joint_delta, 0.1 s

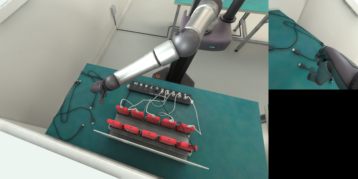R joints 16 81 -48 59 17 28 59, 551 -501 49, 2 -9 -100, -2 -100 9, 10, tips 18 29 106, 17 65 108, 6 43 74, -10 40 66, -21 39 59. Torso joints 744. Base. Camera 790 -157 754, -42 -18 -89, -29 96 -6

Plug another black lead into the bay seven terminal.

R509549496453501499522501t500500500i500499500m500500500r500500500l500500500 B500500500
